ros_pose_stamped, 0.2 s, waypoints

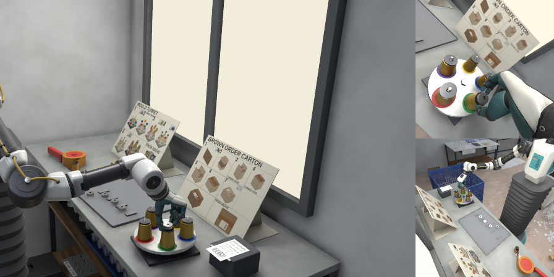R 492 -465 132, -2 0 -100, 97 25 -2, 34, tips 15 22 125, 24 71 125, 7 71 125, -10 40 66, -21 39 60. Base. Camera -143 -1526 827, 56 77 -31, 82 -57 7
pose: {position: {x: 0.4920, y: -0.4648, z: 0.1316}, orientation: {x: -0.612, y: -0.791, z: 0.005, w: 0.007}}
gripper: {position: 0.0338}
thumb: {thumb_x: 0.0149, thumb_y: 0.0222, thumb_z: 0.1245}
index: {index_x: 0.0235, index_y: 0.0708, index_z: 0.1252}
middle: {middle_x: 0.0066, middle_y: 0.0712, middle_z: 0.1248}
ring: {ring_x: -0.0098, ring_y: 0.0401, ring_z: 0.0661}
little: {little_x: -0.0211, little_y: 0.0389, little_z: 0.0599}
base: {forward: 0.0000, left: 0.0000, turn_left: 0.000}

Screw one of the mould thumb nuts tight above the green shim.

pose: {position: {x: 0.4925, y: -0.4648, z: 0.1328}, orientation: {x: -0.454, y: -0.891, z: 0.001, w: 0.007}}
gripper: {position: 0.0337}
thumb: {thumb_x: 0.0146, thumb_y: 0.0219, thumb_z: 0.1245}
index: {index_x: 0.0235, index_y: 0.0702, index_z: 0.1249}
middle: {middle_x: 0.0067, middle_y: 0.0711, middle_z: 0.1248}
ring: {ring_x: -0.0099, ring_y: 0.0405, ring_z: 0.0649}
little: {little_x: -0.0216, little_y: 0.0397, little_z: 0.0593}
base: {forward: 0.0000, left: 0.0001, turn_left: 0.000}
